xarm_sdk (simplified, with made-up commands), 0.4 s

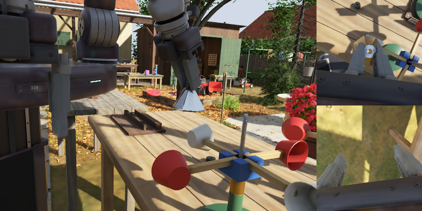R 317 -249 262, 0 0 -100, 39 92 0, 94. L 376 136 291, 17 47 -87, 93 -36 -2, 22. Base. Camera 569 -396 349, -45 87 -21, 89 46 5
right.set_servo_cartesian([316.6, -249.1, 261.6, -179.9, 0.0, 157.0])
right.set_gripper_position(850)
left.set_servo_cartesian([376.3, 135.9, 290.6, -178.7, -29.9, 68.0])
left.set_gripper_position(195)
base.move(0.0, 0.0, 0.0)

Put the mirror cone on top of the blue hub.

right.set_servo_cartesian([316.7, -249.1, 261.5, -180.0, -0.1, 157.0])
left.set_servo_cartesian([447.3, 56.0, 319.7, -179.1, -30.0, 34.5])
left.set_gripper_position(1)
